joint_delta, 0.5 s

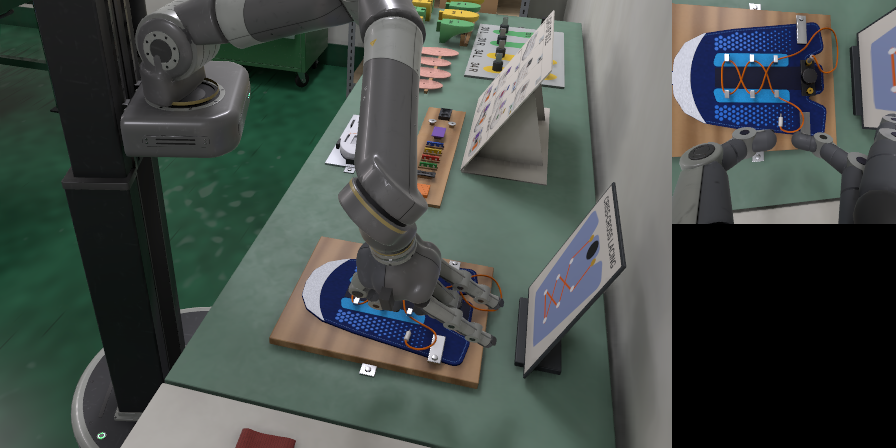R joints 18 66 -62 89 -73 -106 135, 452 -417 894, 22 35 -91, 93 -35 9, 18, tips 0 -21 158, 30 123 158, 0 19 160, -30 123 159. Torso joints 767. Base. Camera 324 -1168 1566, 2 82 -57, 100 -1 2

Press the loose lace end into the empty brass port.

R591506566446505473553499t500500500i500502499m500500500r500502498 B500500500
